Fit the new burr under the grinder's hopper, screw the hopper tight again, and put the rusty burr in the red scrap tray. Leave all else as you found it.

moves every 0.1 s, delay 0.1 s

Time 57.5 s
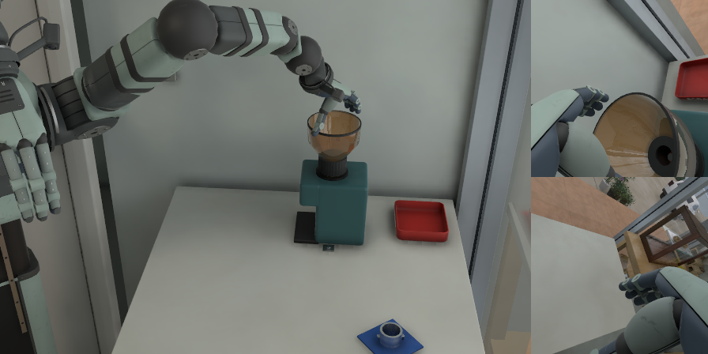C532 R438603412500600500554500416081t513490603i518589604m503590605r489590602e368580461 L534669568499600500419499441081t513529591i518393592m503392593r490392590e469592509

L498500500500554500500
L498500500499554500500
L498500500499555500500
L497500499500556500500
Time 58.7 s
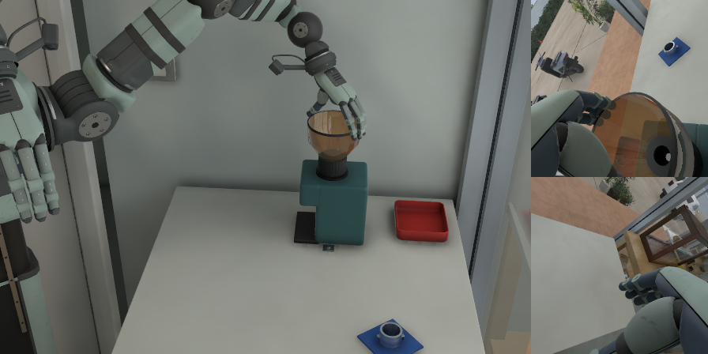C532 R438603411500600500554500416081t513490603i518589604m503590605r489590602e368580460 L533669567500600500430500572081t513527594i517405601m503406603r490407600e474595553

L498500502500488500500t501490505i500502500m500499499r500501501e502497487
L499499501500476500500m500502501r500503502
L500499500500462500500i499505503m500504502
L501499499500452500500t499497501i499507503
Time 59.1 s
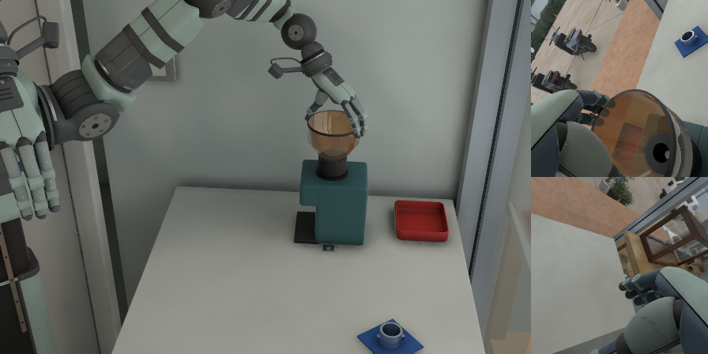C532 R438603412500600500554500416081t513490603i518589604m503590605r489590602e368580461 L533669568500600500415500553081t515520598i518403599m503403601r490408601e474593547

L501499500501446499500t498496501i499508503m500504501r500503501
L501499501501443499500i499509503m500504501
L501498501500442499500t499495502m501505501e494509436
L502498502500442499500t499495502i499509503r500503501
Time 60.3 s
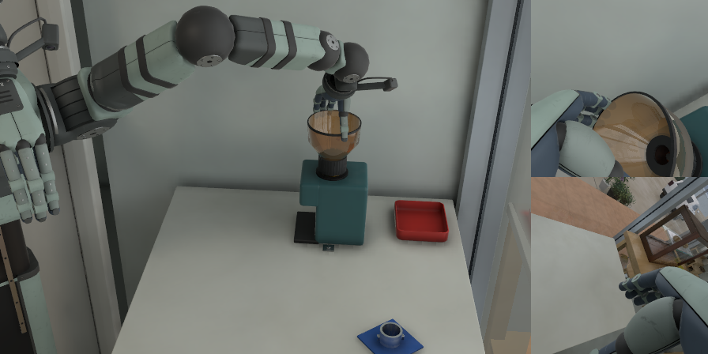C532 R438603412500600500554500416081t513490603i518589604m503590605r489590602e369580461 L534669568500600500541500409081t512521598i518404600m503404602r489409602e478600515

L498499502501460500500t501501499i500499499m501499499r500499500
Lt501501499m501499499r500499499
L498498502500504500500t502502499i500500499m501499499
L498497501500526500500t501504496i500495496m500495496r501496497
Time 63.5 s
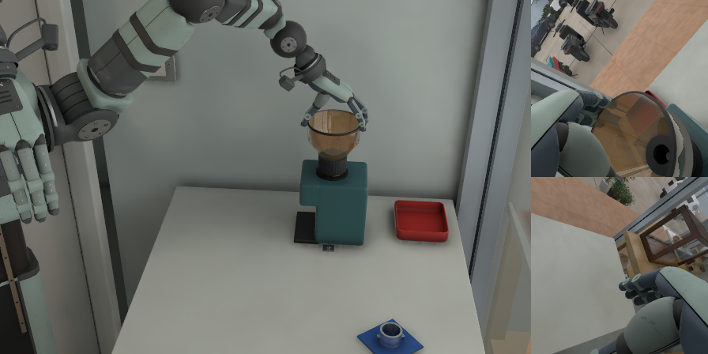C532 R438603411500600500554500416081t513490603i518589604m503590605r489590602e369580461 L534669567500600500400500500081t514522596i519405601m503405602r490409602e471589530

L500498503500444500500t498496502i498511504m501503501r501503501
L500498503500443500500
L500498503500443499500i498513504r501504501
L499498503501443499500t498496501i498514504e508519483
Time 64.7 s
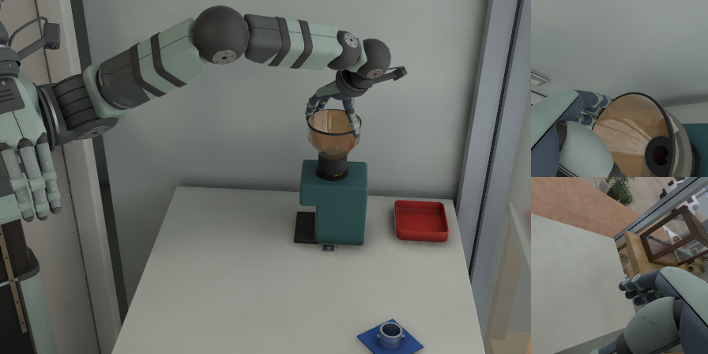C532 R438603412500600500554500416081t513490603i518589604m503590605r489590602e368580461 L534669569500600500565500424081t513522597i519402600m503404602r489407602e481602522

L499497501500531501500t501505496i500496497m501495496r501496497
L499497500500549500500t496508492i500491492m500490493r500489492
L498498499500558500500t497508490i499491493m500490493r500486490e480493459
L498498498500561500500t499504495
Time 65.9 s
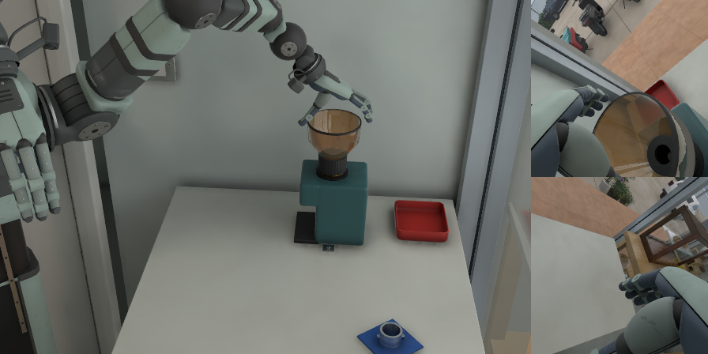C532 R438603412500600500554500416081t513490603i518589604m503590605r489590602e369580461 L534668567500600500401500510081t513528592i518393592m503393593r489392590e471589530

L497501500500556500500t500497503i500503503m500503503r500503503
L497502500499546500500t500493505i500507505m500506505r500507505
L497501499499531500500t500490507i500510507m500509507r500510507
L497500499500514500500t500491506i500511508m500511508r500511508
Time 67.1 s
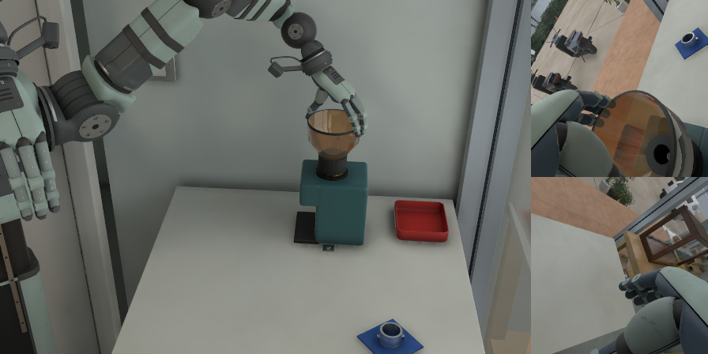C532 R438603412500600500554500416081t513490603i518589604m503590605r489590602e369580461 L533668567501600499411501546081t514521598i519403600m503405602r489409601e473591543

L500499501501447500500r501500500e495492438
L500499502500444500500
L500499502500444500500t498497501i498511503m500503500r501501500
L500498502500444500500
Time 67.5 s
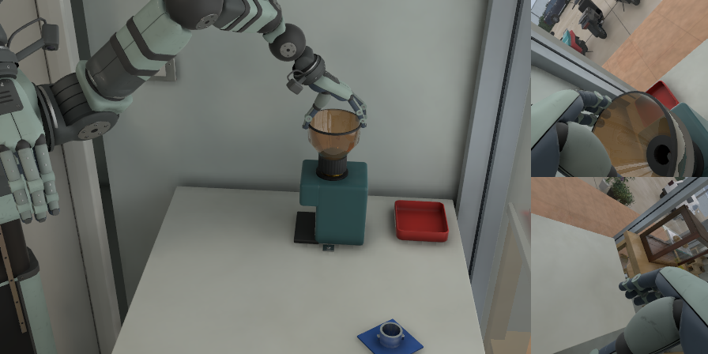C532 R438603411500600500554500416081t513490603i518589604m503590605r489590602e369580461 L534669567500600500405500470081t513520598i518405601m503406602r490409601e470590517

L500498502500444500500t499496502i498512504m501504501r500502501
L500498503500444499500e502521468
L500498503500444499500t499495502i499513505
L500498503500443500500i499514505m500505501r500503501
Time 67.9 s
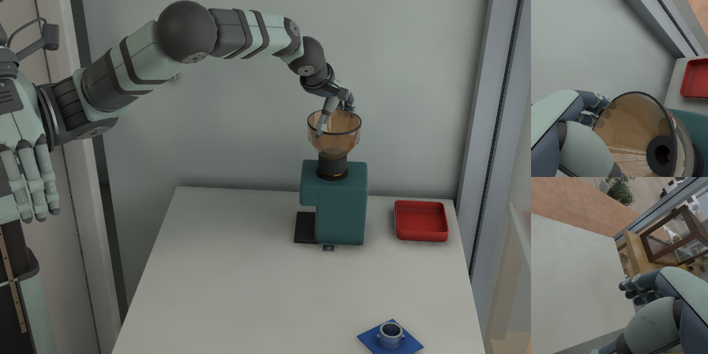C532 R438603411500600500554500416081t513490603i518589604m503590605r489590602e369580461 L534669568500600500456500410081t512520598i518405601m504406603r489409602e470597504

L499498503500443500500t499494502i499516505r500504501
L499499503500444499500t500496502i499508503m500502501r500502501
L498499503500446499500t501500500i500500499m501500500r500499500
L498499502500452500500t501500500m500499500
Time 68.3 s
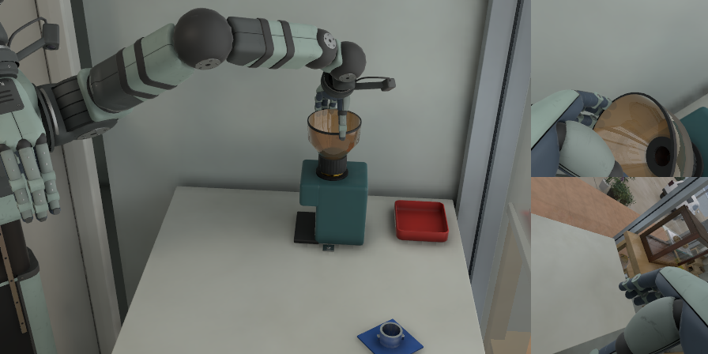C532 R438603412500600500554500416081t513490603i518589604m503590605r489590602e369580461 L534668569500600501535500406081t511520598i518404601m503406603r489409602e476600513

L498499502499462500500t500500499i500499499m500499499r501499499
L498499502499482500500t500501499i500499500m500499499r501499499
L498498501499507500500t501502499i500499500m500499499r501499499
L498497501500530501500t501505497i500495497m501495496r501495497
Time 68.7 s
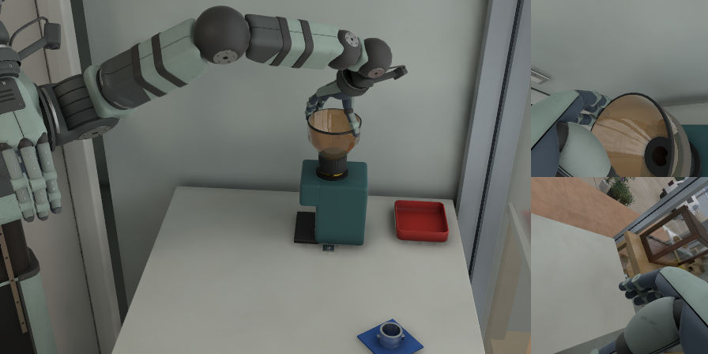C532 R438603412500600500554500416081t513490603i518589604m503590605r489590602e368580461 L534668569500600500559500419081t511522597i518402599m503404602r489407601e479602520

L499497500500548501500t502508493i500491493m500490493r501488491
L499497499500558500500t500509491i500491492m500490492r500485488e481494460
L499498499500560500500t501506493i500494495r500489492
L499499499500560500500t501501499
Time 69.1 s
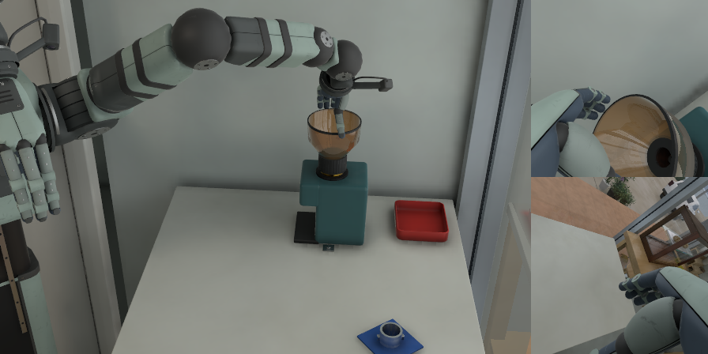C532 R438603411500600500554500416081t513490603i518589604m503590605r489590602e368580461 L534668568500600500486500401081t512531589i518393592m503394594r490393591e472598505

L499500500500560500500t500498502m500498499
L499499500499561500500t500498503m500499500
L499499500500560500500e502484533
L498499500500560500500t500499501
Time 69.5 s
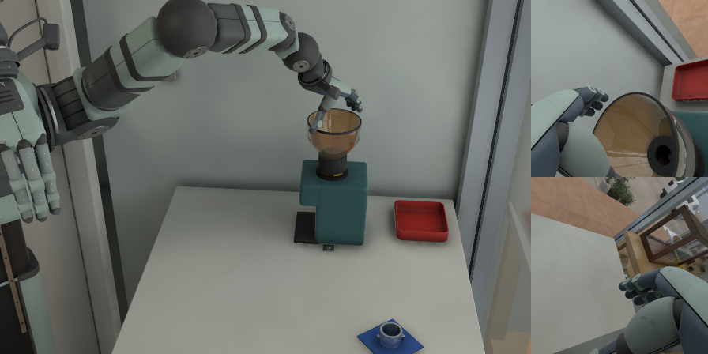C532 R438603412500600500554500416081t513490603i518589604m503590605r489590602e369580461 L534668568500600500415500448081t513529591i518392592m503392593r490392590e469592510

L498500499500560500500
L498500499500561500500
L498500499500561500500
L496501500500556500500t500497503i500504503m500503503r500504503
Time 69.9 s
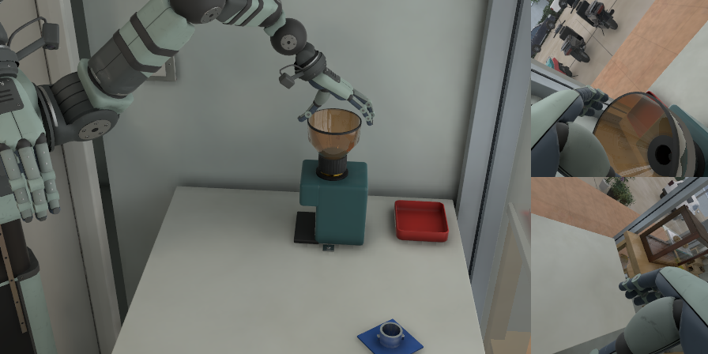C532 R438603412500600500554500416081t513490603i518589604m503590605r489590602e369580461 L534668567500600500405500532081t513529592i518393592m503392593r490392590e472589537

L495503501500546500500t500494505i500507505m500507505r500507505
L496503500500530500500t500490507i500510507m500510507r500510507
L497501499500514500500t500490506i500511507m500511507r500511508
Lt499500501i500511507m500512507r500512507
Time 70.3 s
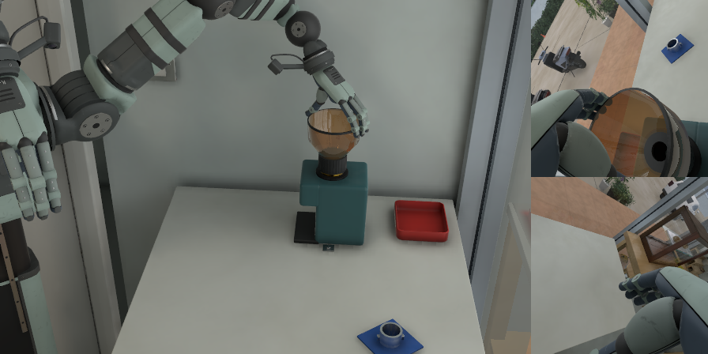C532 R438603412500600500554500416081t513490603i518589604m503590605r489590602e369580460 L533668568500600500430500572081t513524596i518400598m503401600r490401597e474595552

Lt499503497i500501500r500507504
Lt501498500i500503501m500499498r500502501
L498501502500495501500t501495502m500496497
L498500502500489500500t501489506i500504502m500498498r499500500
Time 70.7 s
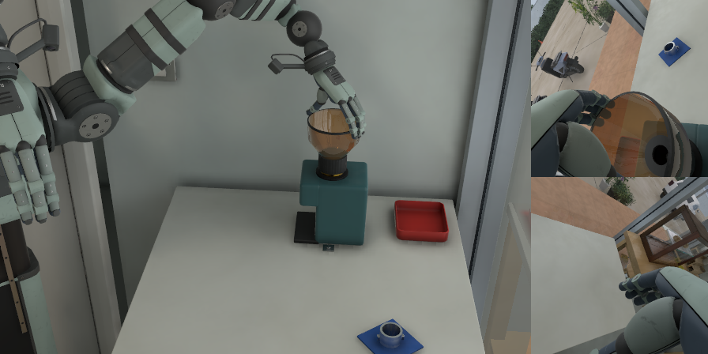C532 R438603411500600500554500416081t513490603i518589604m503590605r489590602e369580461 L533668567500600500429500570081t513525595i518402599m503404601r490407601e474595552

L499499501500478500500t501492505i499503502m500502501
L499499500500464500500t500495502i499505502m500504502r500502501
L500499500500454500500i499506503r500503501
L500498500500449500500t498497501i499507503r501504501
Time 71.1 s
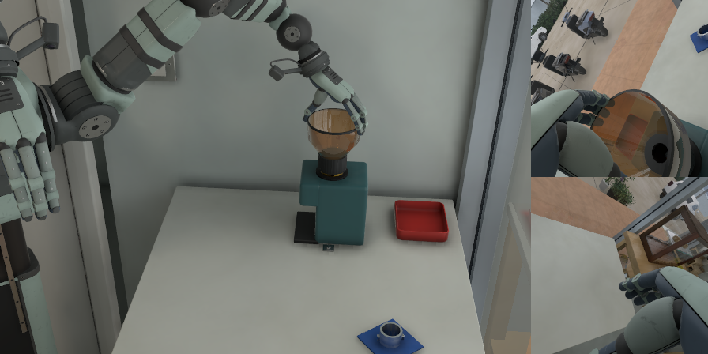C532 R438603412500600500554500416081t513490603i518589604m503590605r489590602e369580461 L533668567500600500405500531081t514519598i518402599m503404602r489407601e472589537

L500498501500447500500t498497501i499507503m500503501
L501498501501446500500t498496501i498508503m501504501
L501498501501446500500
L501498502500446499500t498495502i498509503
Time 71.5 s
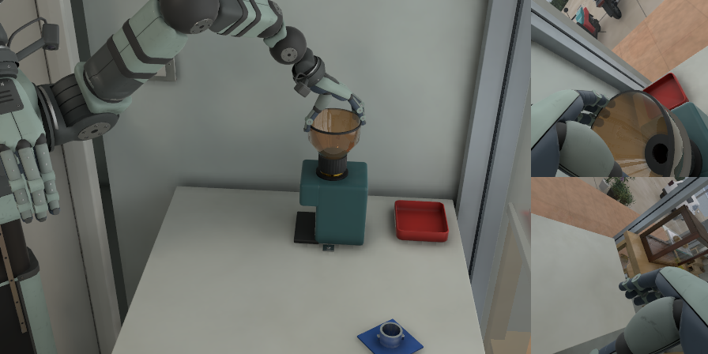C532 R438603412500600500554500416081t513490603i518589604m503590605r489590602e369580461 L533669567500600500411500455081t514518599i518403599m503405602r489408601e468590513

L501497502500445499500
L501497503500445500500t498493503i499510504m500505501r501504501e506519480
L500496503500445500500
L500496503500445500500t500490503
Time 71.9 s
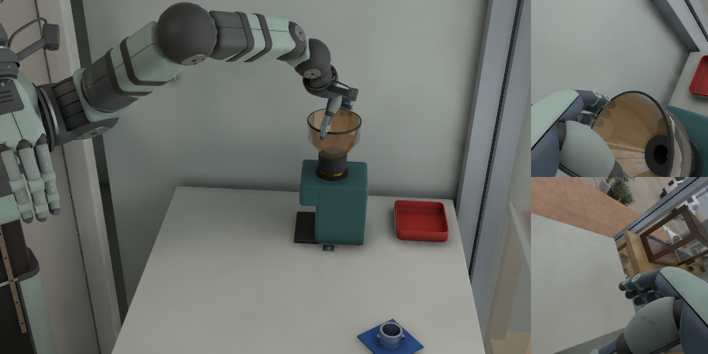C532 R438603412500600500554500416081t513490603i518589604m503590605r489590602e369580461 L534669568500600500460500409081t513519598i518404600m503405602r489408601e469595504

L499496503500446499500t500489504m501505501r501504501
L499494503500448499500t501488504i498510503
L498494502500454500500
L497495501500464500500
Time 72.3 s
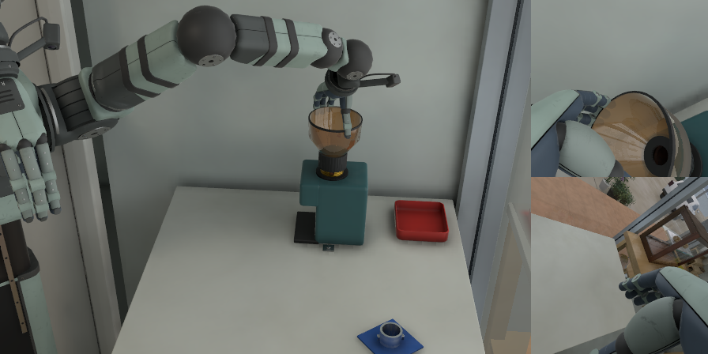C532 R438603412500600500554500416081t513490603i518589604m503590605r489590602e369580461 L534667569500600500535500406081t514519599i518404600m503405602r489408601e475599512

L497496500500476500500t497489503i498511504m501506501r501505502
hold
hold
Lt496490503r502507502
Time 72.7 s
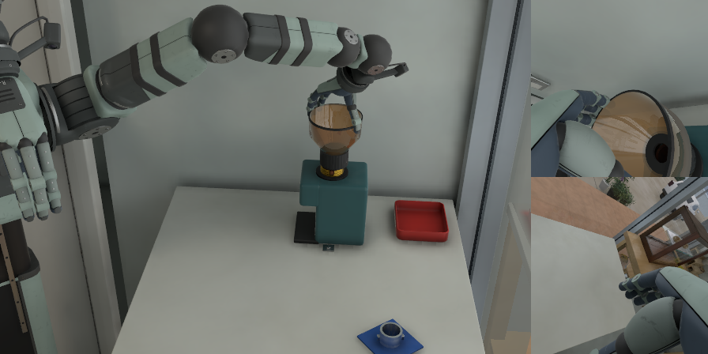C532 R438603412500600500554500416081t513490603i518589604m503590605r489590602e368580461 L534666569500600501560501420081t515518599i518403599m503405602r489408601e480601520

L498498501499500500500
hold
hold
L498494500t496491503i499511504r502508502
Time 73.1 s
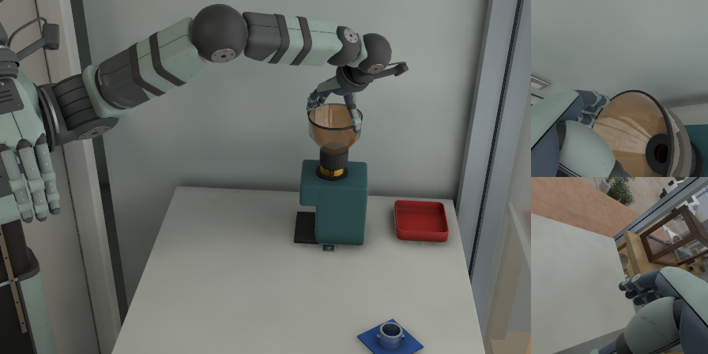C532 R438603412500600500554500416081t513490603i518589604m503590605r489590602e368580461 L534666569500600500560500420081t514518599i518403600m503405602r490408601e480601521

L498488499
L497479497500502500500
L494475493500506500500
L487484478500516500500
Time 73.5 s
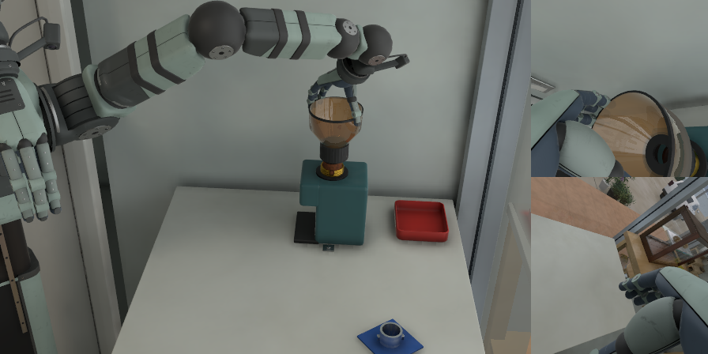C532 R438603412500600500554500416081t513490603i518589604m503590605r489590602e368580461 L534659567500600500557500418081t513519599i518404600m503405602r490408601e477598519

L481498462500526500500
L477510451501532500500
L476518448500535500500e461497444
L476522449500536500500
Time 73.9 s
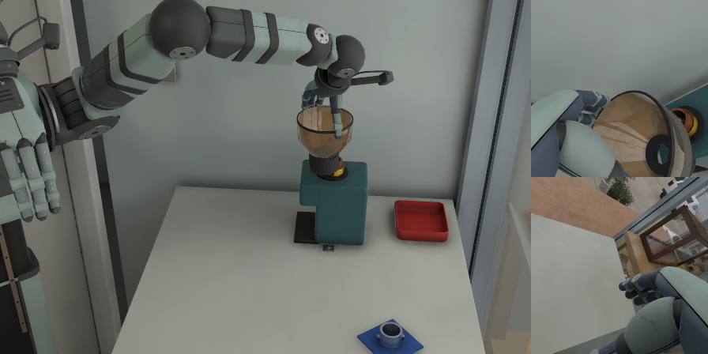C532 R438603411500600500554500416081t513490603i518589604m503590605r489590602e368580461 L525663549500600501517501401081t513519599i518404600m503405602r490408601e462593498

L476524450500535500500t496491503
L477526452500534500500
L478530455499532500500
L482540464500526500500
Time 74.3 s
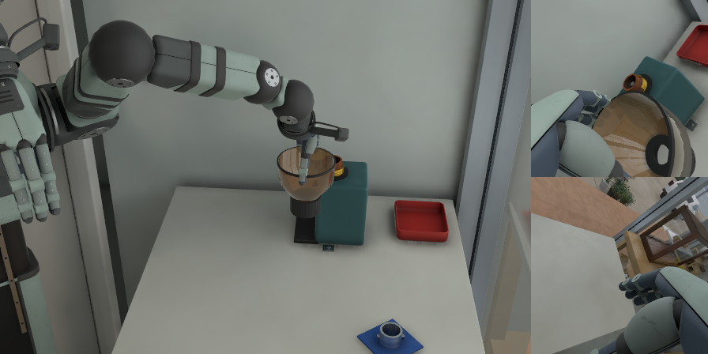C532 R438603412500600500554500416081t513490603i518589604m503590605r489590602e369580461 L515675528500600500467500406081t513520599i518404600m503406602r490409601e445596481

L488548474500518500500
L494549486500510500500
L497545495t498491502i498509503
L498537500e513525492
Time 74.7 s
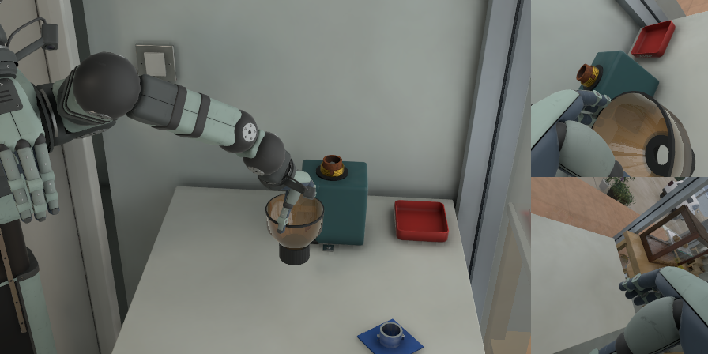C532 R438603412500600500554500416081t513490603i518589604m503590605r489590602e369580461 L512693521500600501451501413081t513520599i518404600m503406602r490409601e444603476

L498528501
L498518500
L498511500t497493503i498510504m501506502r501509502
hold
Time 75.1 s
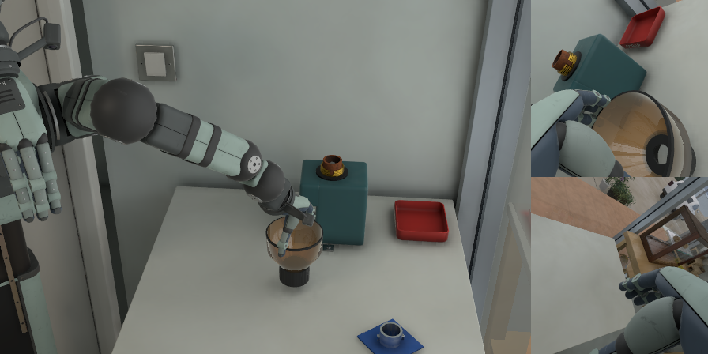C532 R438603412500600500554500416081t513490603i518589604m503590605r489590602e369580461 L512705521500600501451500413081t514518599i518404600m503405602r490409601e449612473

L499501501
hold
Li498508503r502505502
hold
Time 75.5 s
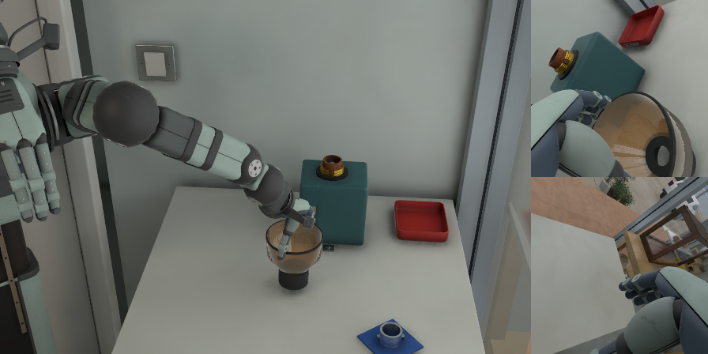C532 R438603412500600500554500416081t513490603i518589604m503590605r489590602e369580461 L512705521500600500451500413081t513521598i518404600m503406603r490410602e450613473

L498498500
L498497499t498491503r501508502
hold
L499498499
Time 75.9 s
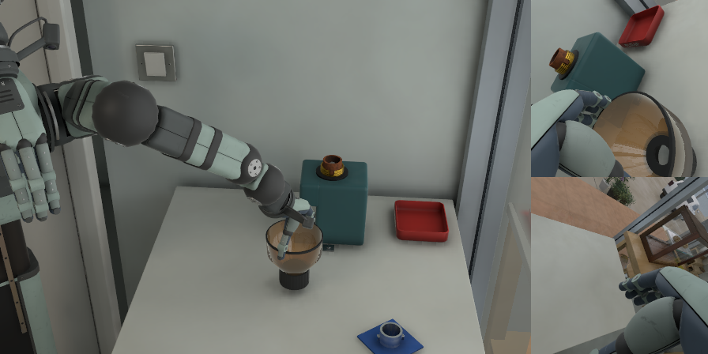C532 R438603412500600500554500416081t513490603i518589604m503590605r489590602e369580461 L512705521500600501451500413081t513520598i518404600m503406603r490409602e449612473

hold
hold
hold
L498500501
L498502501
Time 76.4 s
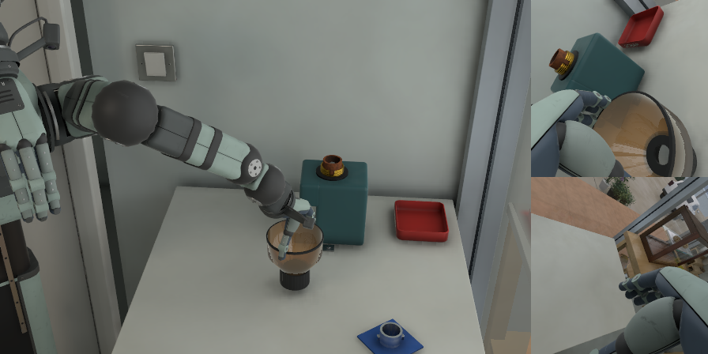C532 R438603412500600500554500416081t513490603i518589604m503590605r489590602e369580461 L512705520500600500451500413081t514520598i518404600m503406603r490409602e449612473

L498504500501500501500
L499505500
L499505500
L499504501
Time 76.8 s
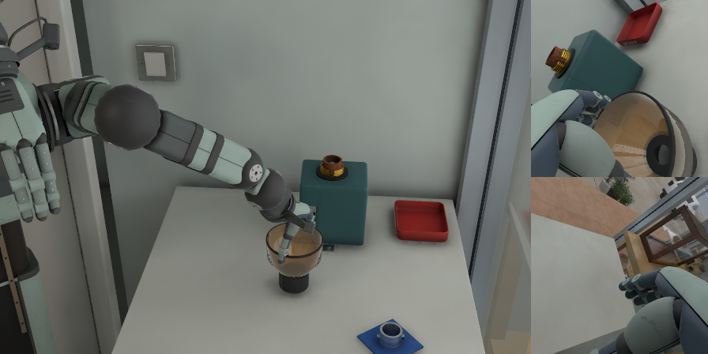C532 R438603412500600500554500416081t513490603i518589604m503590605r489590602e369580461 L512707521499600501451501413081t514520598i518404600m503406603r490409602e450614473

L499504501
L499504500
L498504500
L498504500
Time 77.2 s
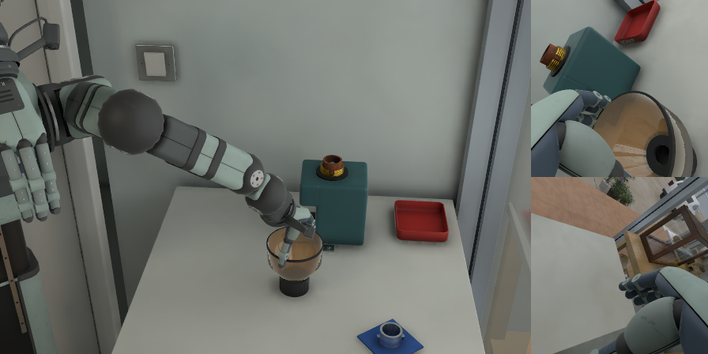C532 R438603412500600500554500416081t513490603i518589604m503590605r489590602e369580461 L512709521499600501451501413081t514520598i518404600m503406603r490409602e451616473

L498498500
hold
hold
hold
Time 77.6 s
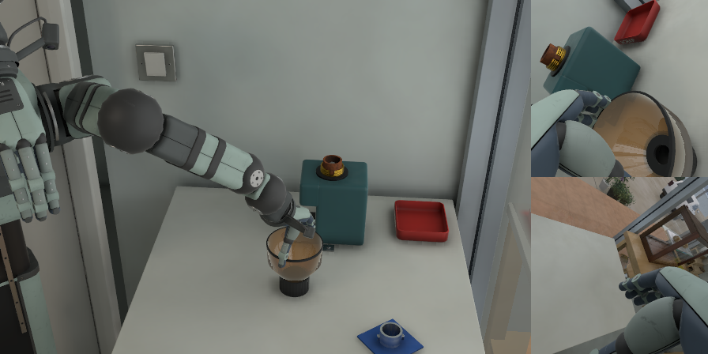C532 R438603412500600500554500416081t513490603i518589604m503590605r489590602e369580461 L512709520499600501451501413081t514520599i518404600m503406603r490409602e451615473

hold
hold
L498499501t502495502i499505502m500503500r501505501
L498499501500499500500t500499500i500501500m500501500r500501500
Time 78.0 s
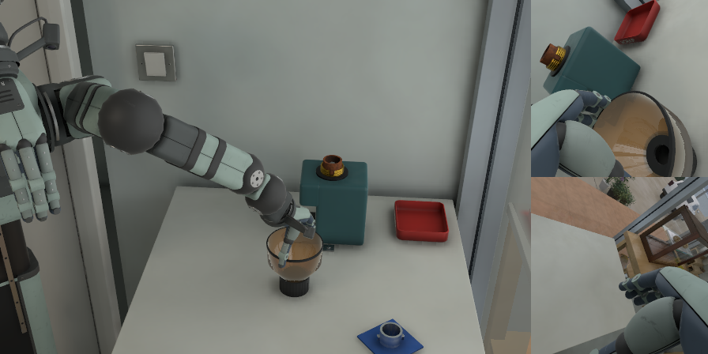C532 R438603412500600500554500416081t513490603i518589604m503590605r489590602e369580461 L512709520499600501451501413081t514520599i518404600m503406603r490409602e451615473

Lt499500500i500499500m500499500r500499500
L499499500t498501500m500499500r500499500
Lt498502499i499500500m500499499r500499499
L498498500i500500499
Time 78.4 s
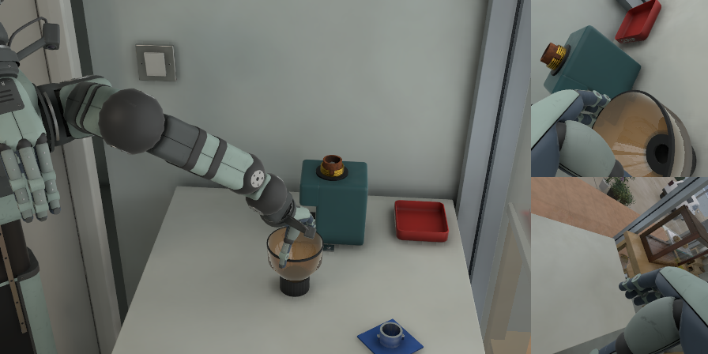C532 R438603412500600500554500416081t513490603i518589604m503590605r489590602e369580461 L512709521499600501452501412081t515522598i518401599m503404602r489407601e451615473

L498494500499501499500t499504497i500497497m501496497r500496497
L499489501t502507494i500493494m501490493r501492495
L500480503500503499500t498508492i500490492m500489492r500485489
L501473507500505500500t499503497i500501501m500501501r500496498
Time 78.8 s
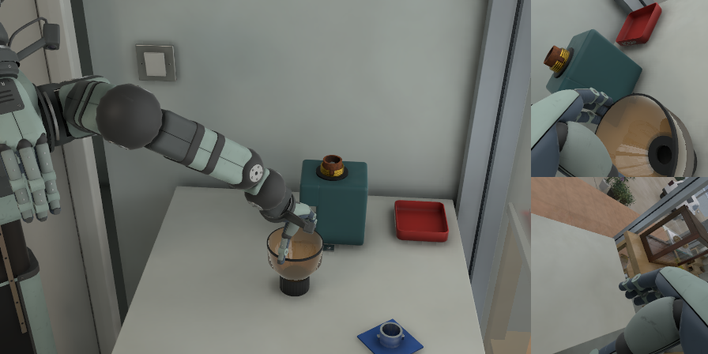C532 R438603412500600500554500416081t513490603i518589604m503590605r489590602e369580461 L512705521500600501450500413081t515529593i518395594m504396596r490400596e450612473

L506470519499513500500t498492506i500509507m500511507r500510506
L511471532499522500500t499488508i500512508r500512508
L516474542500528500500t500489507i500512507m500512506r500511506
L518478547500532500500t500492504i500510505m500510503r500509502
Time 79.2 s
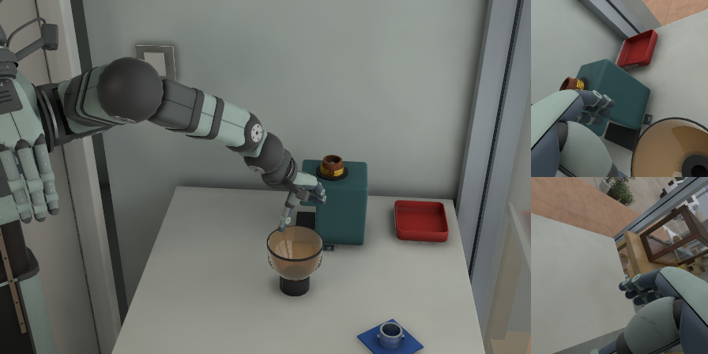C532 R438603412500600500554500416081t513490603i518589604m503590605r489590602e369580461 L517693532500600500428500430081t513520598i518405601m503407603r490407601e454603481

L519480549500534500500t500495503i500510505m500511502r500510501e538478553
L519480549500534500500t500495503i500511503m500511501r500511501e536478564
L517481546500533500500t500493503i500510501m500511500r500511500e530481569
L515482542501530500500t500492503i500509500m500505500r500505500
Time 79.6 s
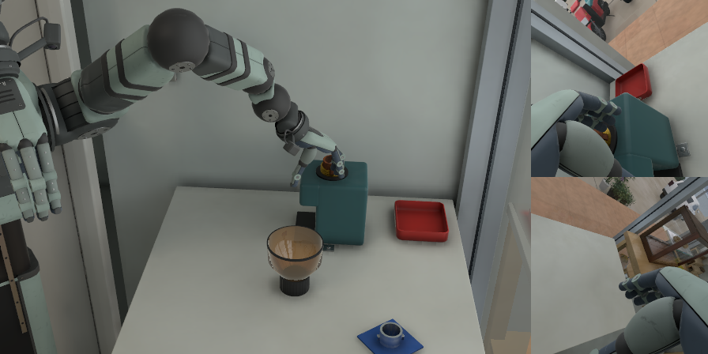C532 R438603412500600500554500416081t513490603i518589604m503590605r489590602e369580461 L527685552500600499404499472081t513513602i518418606m504420605r490420602e469594507

L513484536501526500500t500491503i500504500m500505500r500505500
L511487530500522500500t500490501i500505500m500504500r500503500
L507491523500517500500t500490501i500504500
L505493516500513500500t500491500i500501500m499500500
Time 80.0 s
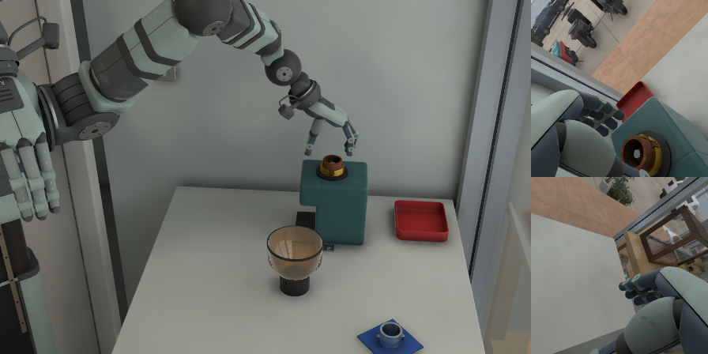C532 R438603412500600500554500416081t513490603i518589604m503590605r489590602e369580461 L532680564500600499400500501066t513503605i518424605m504425605r490425602e474592525

L502495509t500497500i500503500m500502500
Lt500501500i500501500m500501500
Lt500499500m500501500
Li500501500
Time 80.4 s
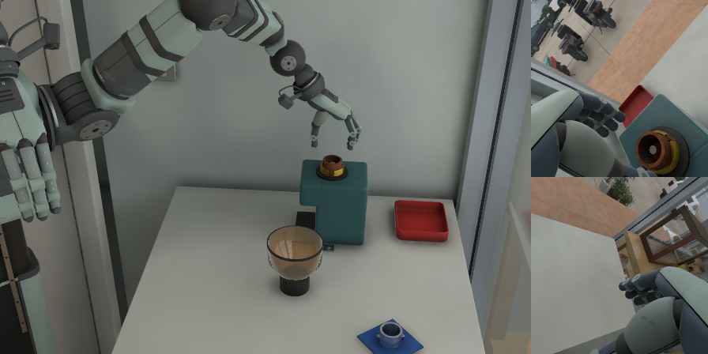C532 R438603412500600500554500416081t513490603i518589604m503590605r489590602e369580461 L533679567500600499400500510060t513499605i518426605m503427605r490425602e475592532

L499501500t500500499m500501500r500501500
L499506500t500498500
L499513500501500499500i500502500
L499519500t500492500i500505500m500502500r500501500
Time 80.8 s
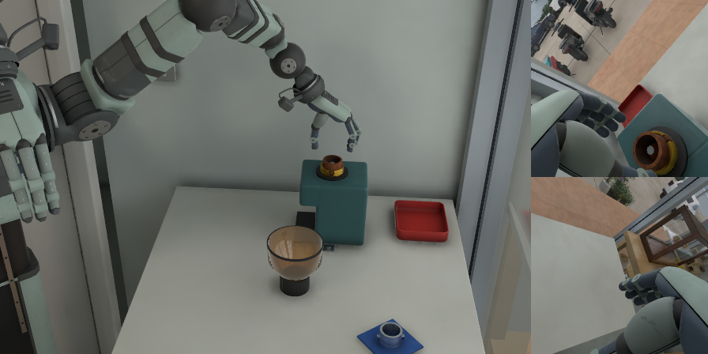C532 R438603412500600500554500416081t513490603i518589604m503590605r489590602e369580461 L533682567500600500400500510057t513497605i518427605m503427605r490426602e476594532

L499520500t500497500i500502500r500503500
L498515500t500495500i500504500m500505500r500506500
L498509500t500494500i500506500m500508500r500509500
Lt500491500i500509500m500510500r500510500
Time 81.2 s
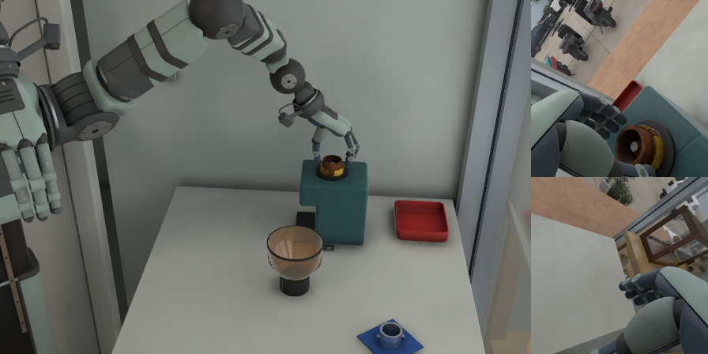C532 R438603412500600500554500416081t513490603i518589604m503590605r489590602e369580461 L534689567500600500400500510046t513491605i518432605m503432605r490431602e478597534

Lt500490500i500505500m500505500r500505500
Lt499496500i500505500m500505500r500505500
Lt500499500i500501500m500501500r500505500
Lt500495499i500505499m500503499r500505500
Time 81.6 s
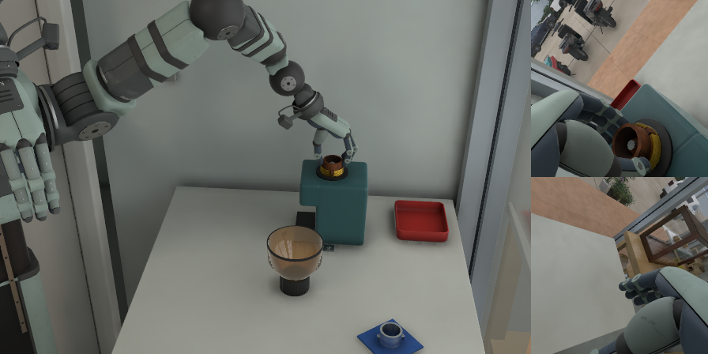C532 R438603412500600500554500416081t513490603i518589604m503590605r489590602e369580461 L533689567500600500400500510035t513486605i518438605m503438606r490439602e478597534

Lt501488498i500507499m500503499
Lt501486497
Lt501485497i499509499m500506499r500501500
L498498500i499509498r500503500
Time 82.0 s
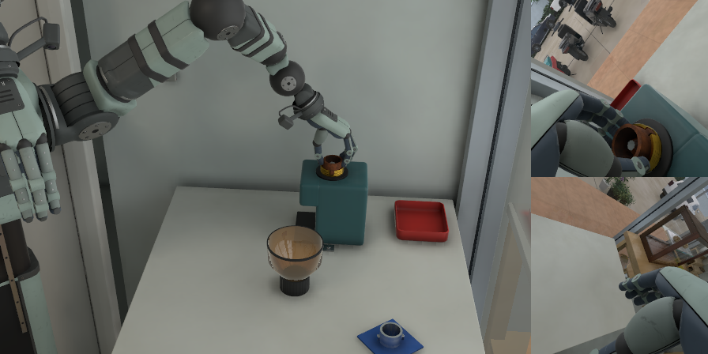C532 R438603412500600500554500416081t513490603i518589604m503590605r489590602e369580461 L533689567500600500400500510033t513484604i518438605m503438605r490442602e478597534

L498495500i499510498
L499491499
L501483496500502500500
L504479490500505500500
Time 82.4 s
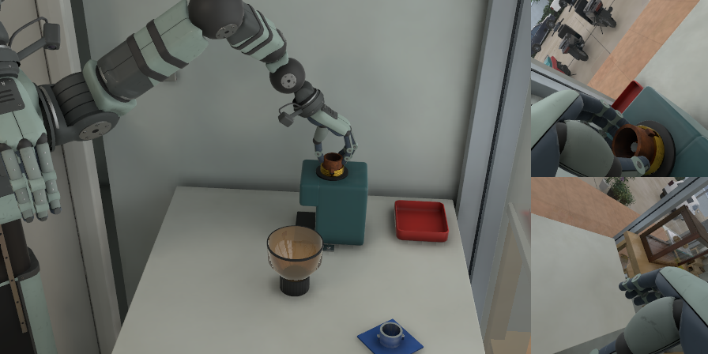C532 R438603412500600500554500416081t513490603i518589604m503590605r489590602e369580461 L534686567500600500401500511032t513484604i517439605m503439606r490445602e477596533

L512485475500512500500
L519498461500519500500
L526508452500524500500
L528515448500526500500
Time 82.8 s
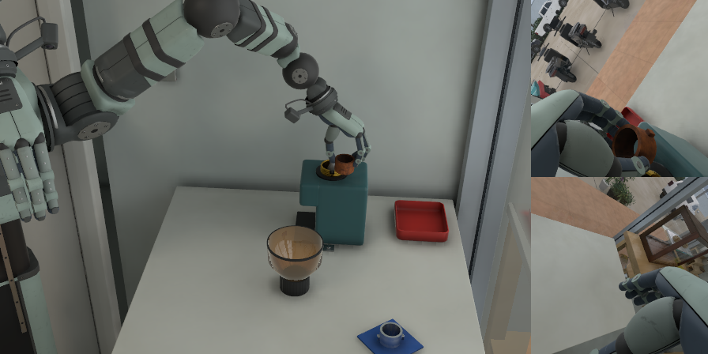C532 R438603412500600500554500416081t513490603i518589604m503590605r489590602e369580461 L541684552500600500406500535032t513484604i517439605m503439606r490445602e478597530

L528518447500526500500
L526520448500525499500
L522530455499522499500
L517541464499518499500
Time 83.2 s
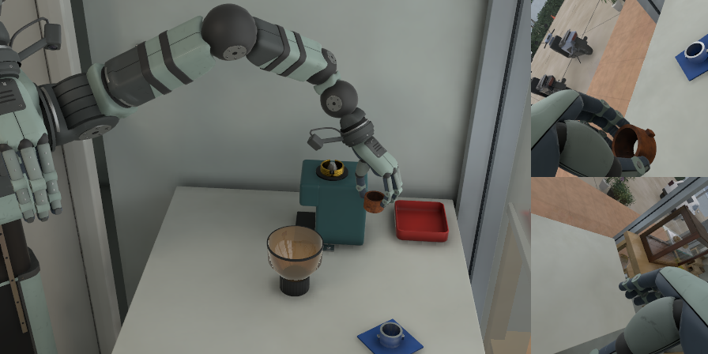C532 R438603412500600500554500416081t513490603i518589604m503590605r489590602e368580461 L553694530500600500425500566032t513484604i517439605m503439606r490445602e485608531

L511550478500511500500
L505553489500505500500
L500549498
L498541501
